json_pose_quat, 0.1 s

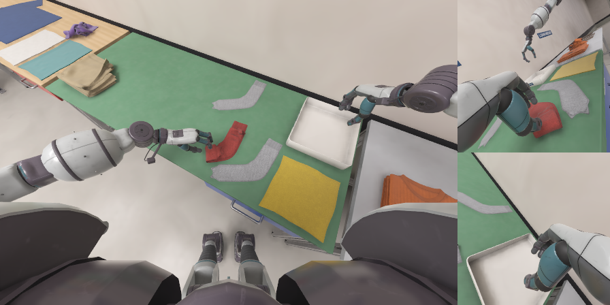R 535 -480 1026, 1 0 -100, 100 1 1, 55, tips 21 20 153, 30 96 155, 6 96 154. L 457 115 888, 9 -48 -87, -21 85 -48, 36, tips 22 -30 153, 30 -86 154, 6 -86 154. Base. Head 0 63. Camera 111 0 1514, 45 0 -89, 0 -100 0
{"right": {"position": [0.535, -0.480, 1.026], "rotation": [0.002, 0.704, 0.710, 0.004], "gripper": 0.055, "thumb": [0.021, 0.020, 0.153], "index": [0.030, 0.096, 0.155], "middle": [0.006, 0.096, 0.154]}, "left": {"position": [0.457, 0.115, 0.888], "rotation": [0.017, -0.112, 0.962, -0.250], "gripper": 0.036, "thumb": [0.022, -0.030, 0.153], "index": [0.030, -0.086, 0.154], "middle": [0.006, -0.086, 0.154]}, "base": [0.000, 0.000, 0.000], "head": [0.001, 1.099]}

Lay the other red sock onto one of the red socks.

{"right": {"rotation": [0.002, 0.704, 0.710, 0.003], "gripper": 0.056, "middle": [0.006, 0.097, 0.154]}, "left": {"position": [0.457, 0.118, 0.875], "rotation": [0.017, -0.082, 0.952, -0.295], "middle": [0.005, -0.087, 0.154]}}
